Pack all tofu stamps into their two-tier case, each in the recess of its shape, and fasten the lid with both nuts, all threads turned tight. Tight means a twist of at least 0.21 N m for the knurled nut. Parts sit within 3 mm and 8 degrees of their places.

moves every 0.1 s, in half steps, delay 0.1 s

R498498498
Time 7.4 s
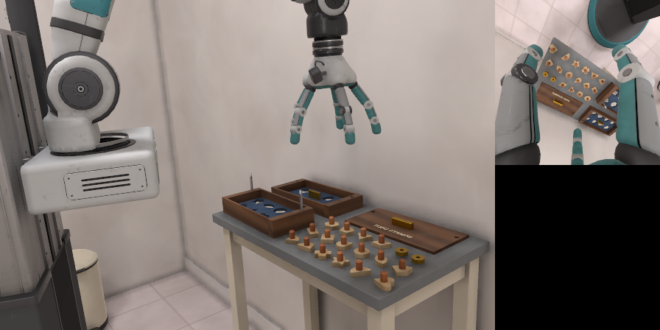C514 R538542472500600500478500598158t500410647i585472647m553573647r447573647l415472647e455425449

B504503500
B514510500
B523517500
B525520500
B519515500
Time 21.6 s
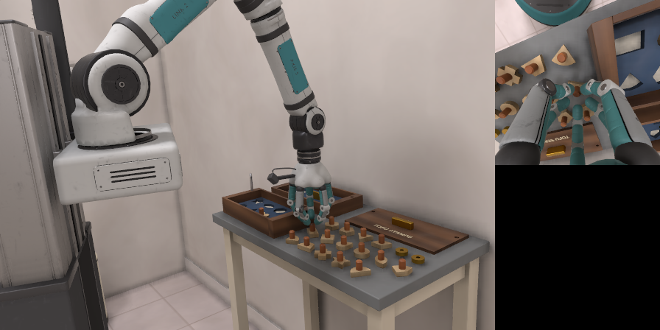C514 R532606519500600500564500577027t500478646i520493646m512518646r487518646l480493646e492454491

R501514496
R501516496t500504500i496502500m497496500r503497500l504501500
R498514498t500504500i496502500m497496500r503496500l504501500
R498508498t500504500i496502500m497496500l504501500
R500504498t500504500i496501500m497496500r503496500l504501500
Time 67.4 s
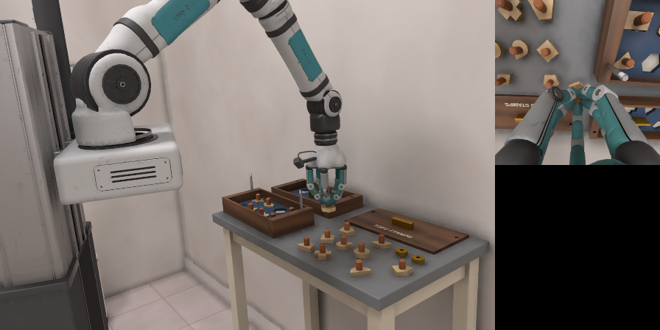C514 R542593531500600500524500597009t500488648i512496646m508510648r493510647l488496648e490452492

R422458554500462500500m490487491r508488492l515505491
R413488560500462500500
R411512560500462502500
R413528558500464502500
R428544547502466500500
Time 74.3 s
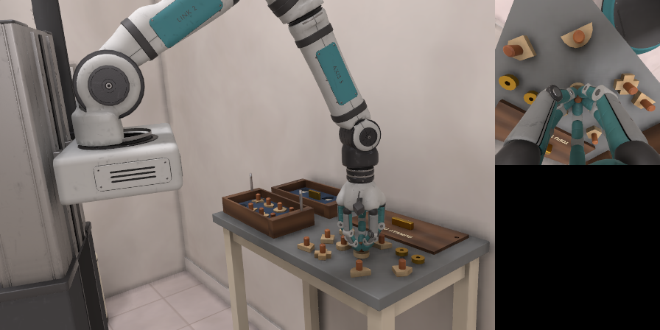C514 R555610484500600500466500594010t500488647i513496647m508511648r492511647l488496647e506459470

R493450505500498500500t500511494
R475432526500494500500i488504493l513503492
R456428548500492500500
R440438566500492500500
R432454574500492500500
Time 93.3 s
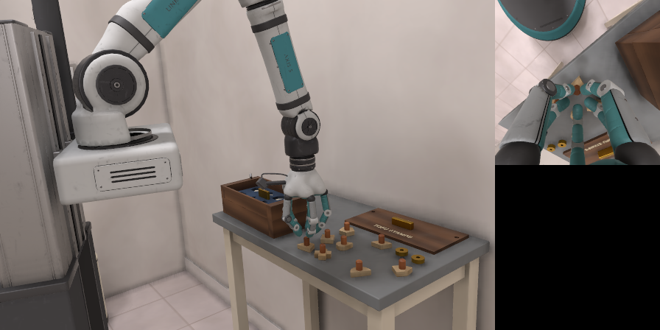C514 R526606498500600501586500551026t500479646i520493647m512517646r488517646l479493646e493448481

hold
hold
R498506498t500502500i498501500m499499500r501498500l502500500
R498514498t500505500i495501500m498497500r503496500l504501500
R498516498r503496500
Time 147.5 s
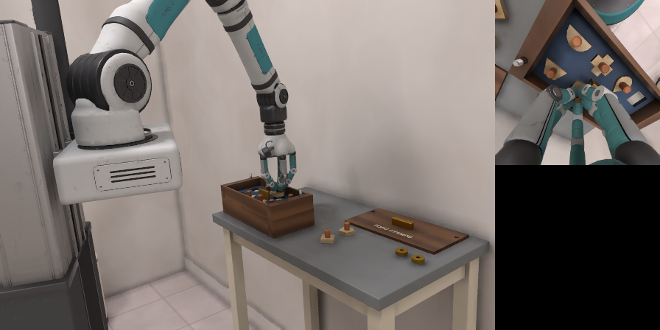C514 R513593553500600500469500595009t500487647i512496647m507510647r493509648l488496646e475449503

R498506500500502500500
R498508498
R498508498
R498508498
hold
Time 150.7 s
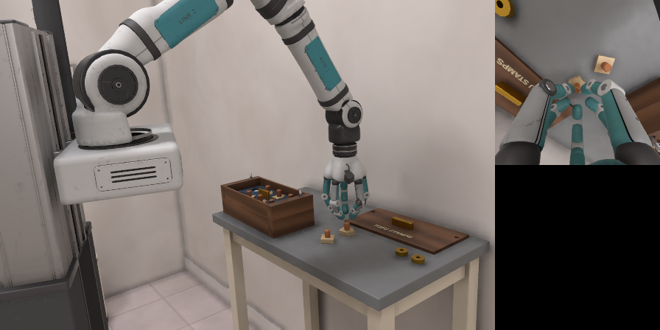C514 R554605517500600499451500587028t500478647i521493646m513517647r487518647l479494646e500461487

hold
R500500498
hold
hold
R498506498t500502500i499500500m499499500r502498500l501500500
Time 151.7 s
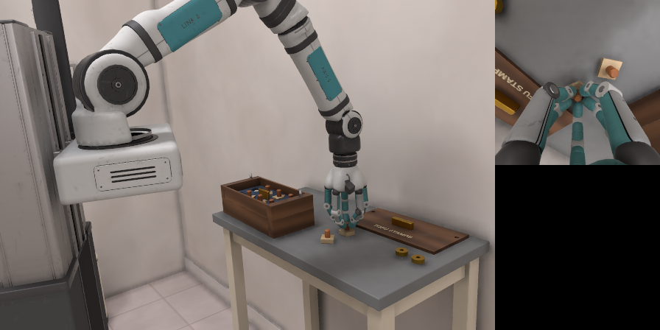C514 R554610517500600500451500587015t500485647i517495646m509513647r491512647l484495646e502464488

Rt500505500i496502500m497496500r503496500l504501500
Rt500501500i495502500m499499500r500499500l505501500
Rt500500499i495502500r500500499l505502500
Ri500500499l505502500
R498496500t500505498i496501498m497495498r503496498l503501498
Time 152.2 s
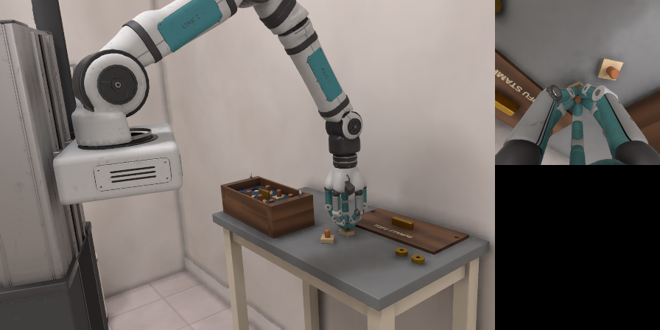C514 R554610517500600500451500587013t500486647i513496648m508512648r492511647l488496648e502464488

R498478500t500508497i492502495m494491495r506491495l507502495
R496456501t500510495i488504493m492488492r508489493l510503492
R486430509t500508496i490503494m493491493r506491494l509503494
R475414524i491503495m493491494r506492495l508503495
R460416539500502500500i490503495
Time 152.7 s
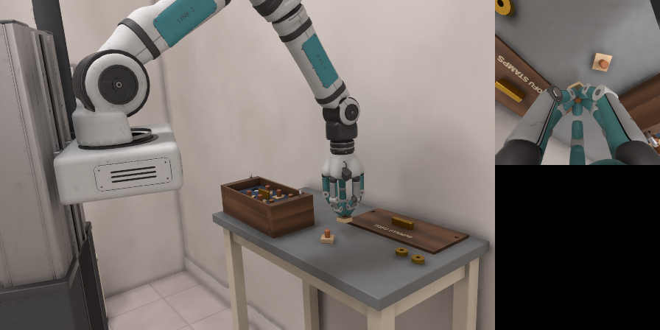C514 R551597520500600500451500587009t500488647i513496646m508511647r493510647l489496646e496455487

R447430553t500509496i489504494m492490493r507490494l509503495
R439446561500504502500t500510495i488504493m492489492r508489493l511503494
R434458567m491488492r509489492
R429468570500502500500
R429474572500504500500t500507496i491503495m494491494r506492494l507502496
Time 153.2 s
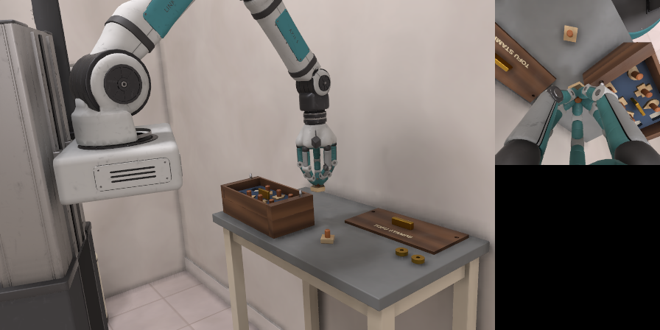C514 R535583537501600499453501588009t500488647i512496647m508511647r493510647l489496646e482446492

R427482571
R429486572502502502500t500508496m493491494r507491494l507503496
R429490572502502500500r506491495
R427494571502504500500
R425498573
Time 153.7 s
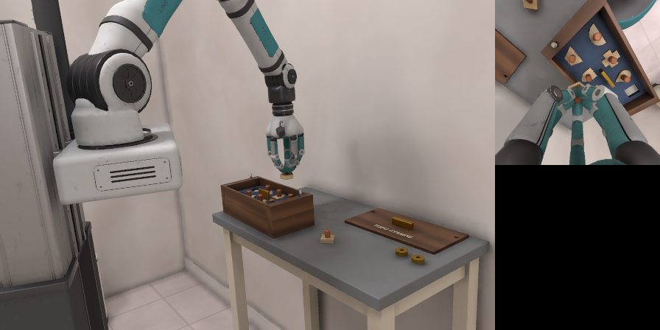C514 R516580558500600500456501590009t500488647i512496647m507511647r492510647l488496646e472445500

R427504573500502500500
R431518570500502500500
R437532563502504502500
R455544544t500508495r507491493l507502496
R473548523t500509494i490504494m492489492r508489492l508503495
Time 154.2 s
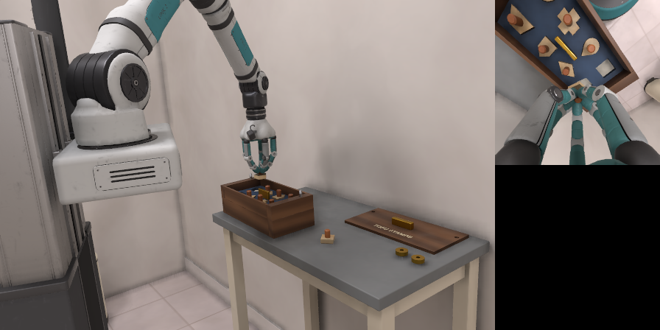C514 R499587576500600499459501591009t500488647i512496647m507511647r492510647l488496646e466452512

R488536508t500510494i489504494m492488492r509488492l509503495
R496518501t500508495i492503495m493491494r507491494l506502496
Rt500508496l506502497
hold
hold
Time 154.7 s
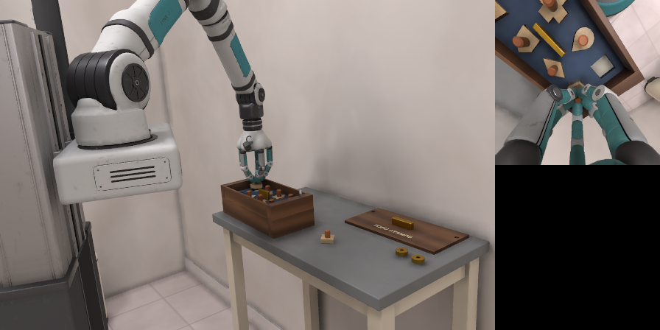C514 R498593578500600500459500591009t500488647i513496646m507511647r492510647l488496647e467456514

hold
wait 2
R498500498500502498500
R500502498500506498500
R500504498500506500500
R500506498
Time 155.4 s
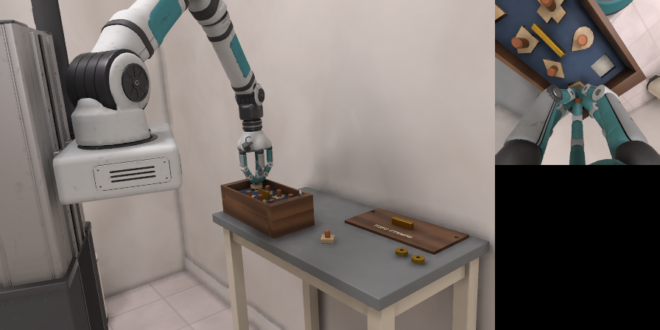C514 R498593578500600500461500592009t500488647i513496646m507511647r492510647l488496647e467456515

R498508498500502500500
R498510498
R498508498
hold
hold
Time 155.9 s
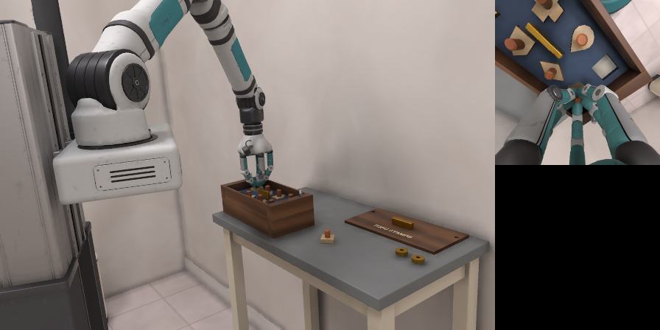C514 R498596578500600500462500593009t500488647i513496646m507511647r492510647l488496647e467458516

hold
R498498498t500505498i496501498m497495497r504495497l503501498
R498500498t500501500i499500500m500499500r500499500l501500500
Rt500499500i501500500m500501500r500501500l499500500
Rm500501500r499501500l499500500
Rt500499499i501500499
Rt500499499i501500499m501502499r499501499l499500499
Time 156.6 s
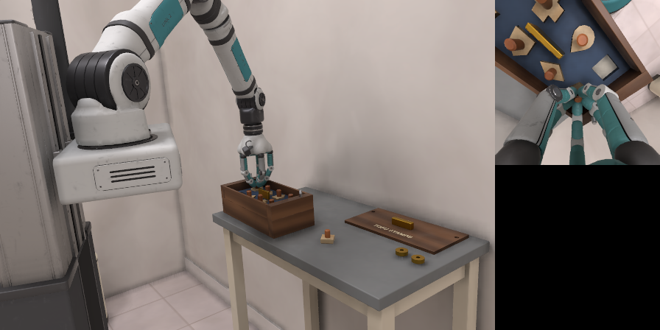C514 R498596577500600500462500593012t500486647i514495647m508511647r491511647l487495647e468458516

R498496500t500495500i505499500m503505500r497504500l495498500
R498492498t500491499i507498500m506509499r496507499l490497499
R501474496500502500500t500493500m506509500l489497500
R504456489500506500500t500497500i503499500m506509501r498504500l490498500
R523450458500512500500m502502501l497500501
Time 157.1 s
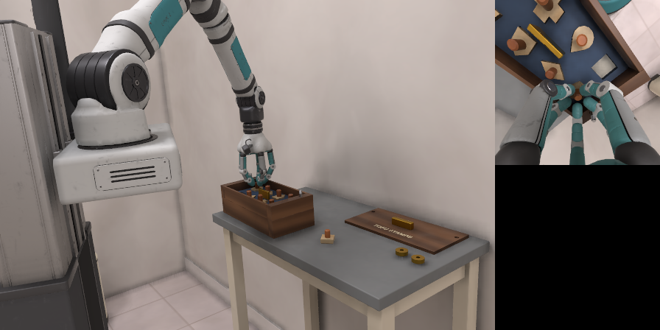C514 R498592577500600500463500593028t500478647i520494646m513518646r488517646l479493646e467454513

R543456427500518500500m499499501l502501501
R554472411500520500500m498497500
R555486405500520500500
R555492405500520500500
R555492405498518500500
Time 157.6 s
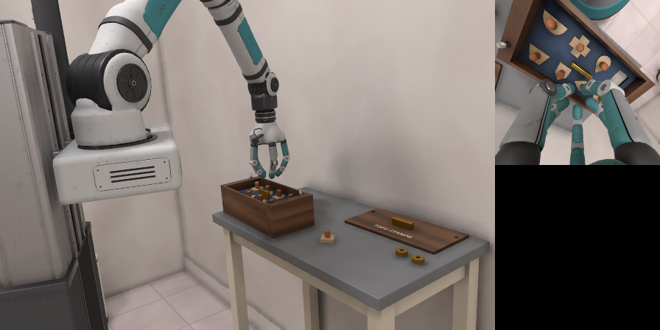C514 R511585556500600501479499598028t500478647i520493646m513518647r487518647l479494647e472445500

R555494405498518500500
R556498403500520500500
R556504403500520500500
R555508405498520498500
R555516409498520498500
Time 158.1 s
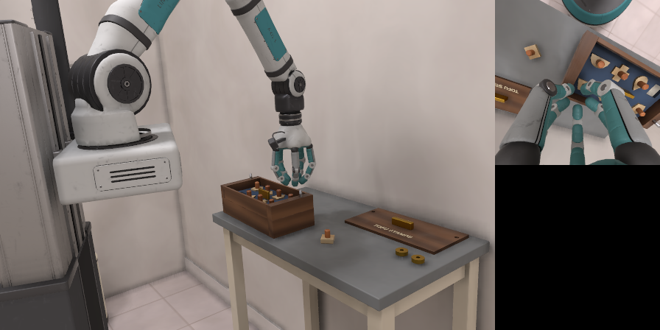C514 R526585531499600501498499600028t500478647i520493646m513518647r487518647l479494647e480442488

R552528410498518500500
R549548418498518500500
R542564429500518500500
R528570452500516498500
R511566474498510498500
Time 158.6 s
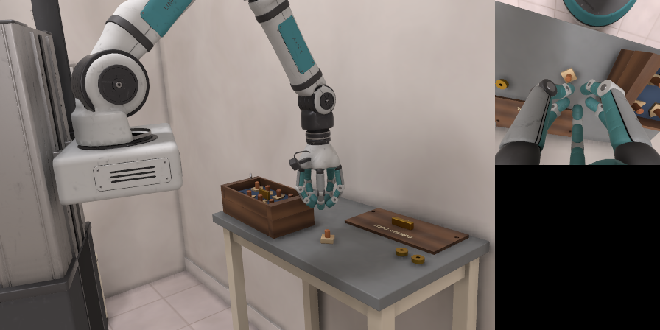C514 R539597509499600500515500599028t500478647i520493646m513518647r487518647l479494647e493450482

R502546490
R498522498
R498506500
hold
R498498498
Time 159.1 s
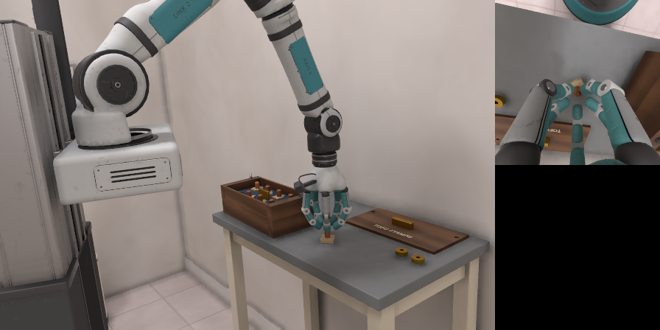C514 R540606507500600500518500598028t500478647i520493646m513518647r487518647l479494647e496454484

hold
R498500498t500502500i499500500m499498500r501498500l502500500
R498506498t500506500i496501500m497496500r503496500l505501500
R500514498r503496500l505501500
R500516498t500506500i496501500m497496500r503496500l506502500
R498514498t500506500i495502500m497496500r503495500l506502500
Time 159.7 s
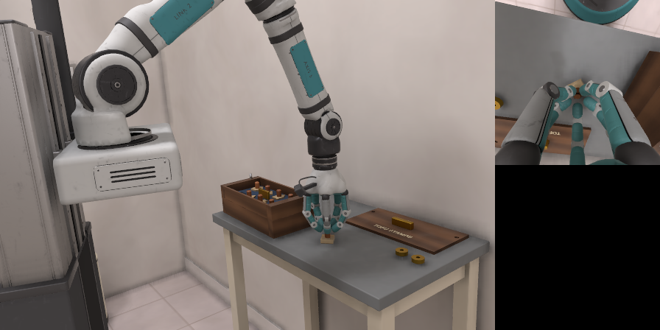C514 R540609507500600499518501598018t500484647i517494646m510514647r490514647l484495647e498456485

R498508498t500506500m497496500r503495500l506502500
Rt500506500i495502500m497495500r503495500l506502500
R498500498t500501499i495502500m500499499r501499499l506502499
Ri497501500l502501499
Rt500506497i495501497m496494496r505494496l507502496
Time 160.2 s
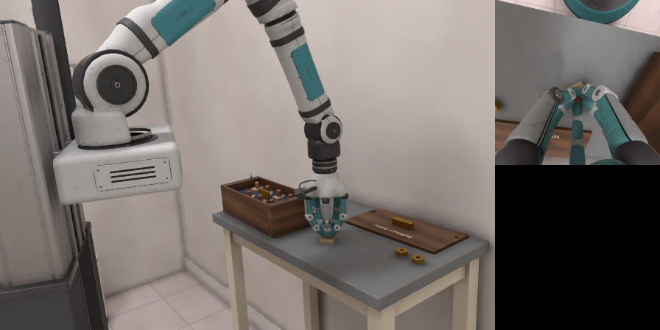C514 R540610507500600500518500598012t500487648i513496648m509512647r491512647l488496648e498457485

Rt500510496i491503494m492490494r507490494l511503493
Rt500512494i488504491m490487492r509487492l514504491
Ri488504492m491488492
R498488498
R498466500
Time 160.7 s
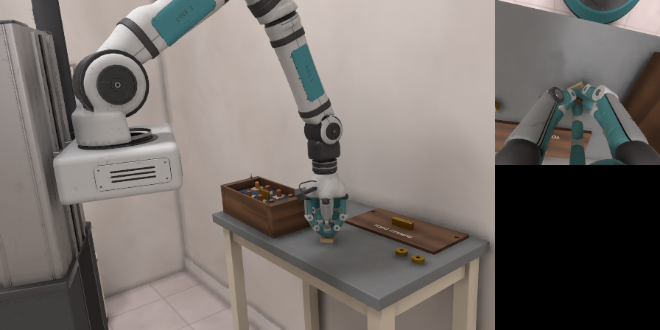C514 R540610507500600499518501598009t500489647i512496646m508511647r492510647l489496647e498456485

R495440505502498500500l513505492
R486416511502492500500
R473408525500484500500
R459416541500476500500
R446432555500472500500
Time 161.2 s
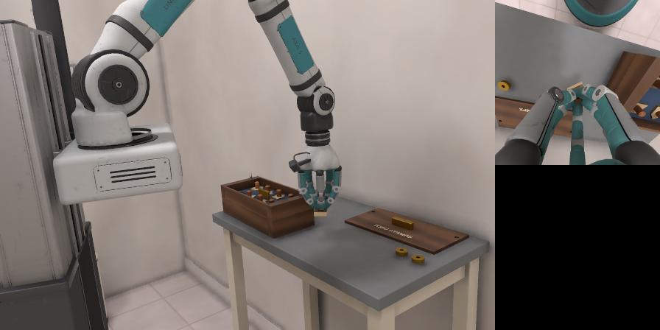C514 R534590513501600500507500600009t500489647i512496646m508511647r492510647l489497647e485443482

R439450563500472502500
R433464570500472502500
R429476572500472502500
R427484573500472500500
R429492574502472500500
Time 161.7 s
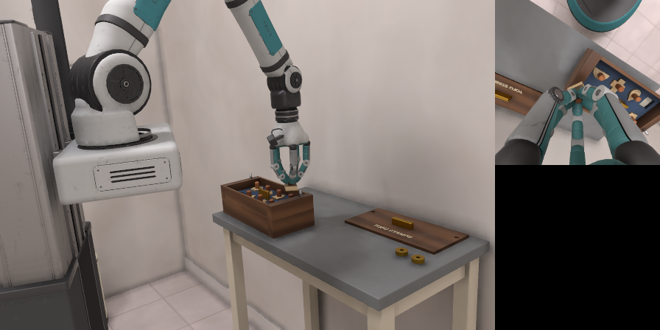C514 R517581533500600499480501598009t500489647i512496646m508511647r492510647l489497647e472438488

R429498574502470500500
R429502574500470502500
R426504575500472502500
R428506576502472500500
R429514574502472500500
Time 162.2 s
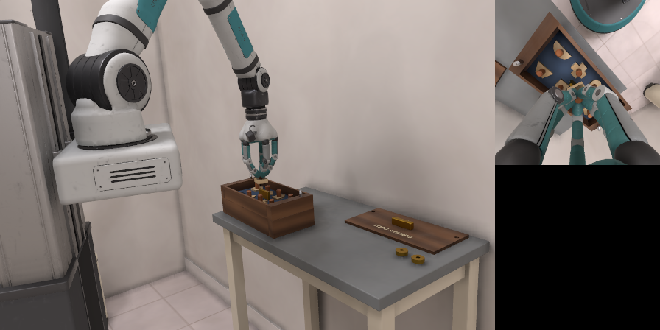C514 R498582554500600499454501589009t500489647i512496646m508511647r492510647l489497647e464440499

R429522572502472500500
R439532559502476500500
R459542541502482500500
R480540520502490502500
R493526505502496502500
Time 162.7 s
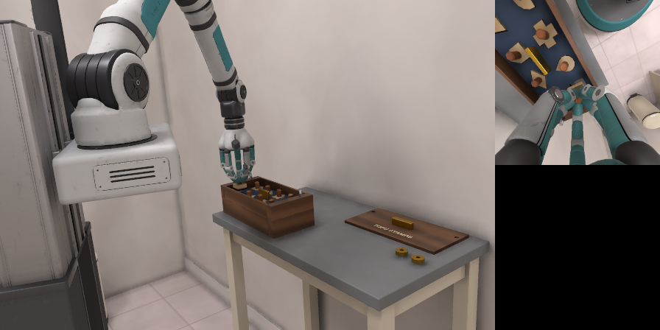C514 R484591569500600499438501578009t500489647i512496646m508511647r492510647l489497647e460448510

R498510500
hold
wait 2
R500498498
R500502498500498500500
R500504498500496500500
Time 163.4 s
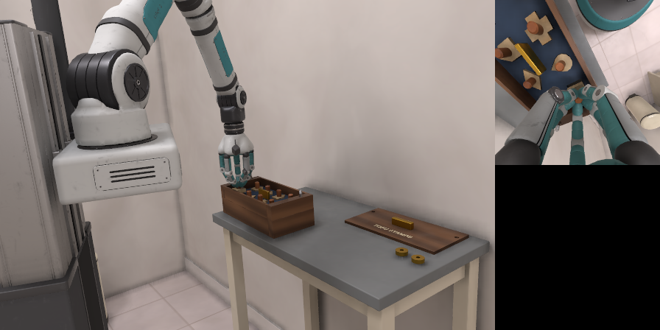C514 R484593569500600500437500578009t500489647i512496646m508511647r492510647l489497647e461449511

R500506498
R498508498
R498510498
R498508498
hold
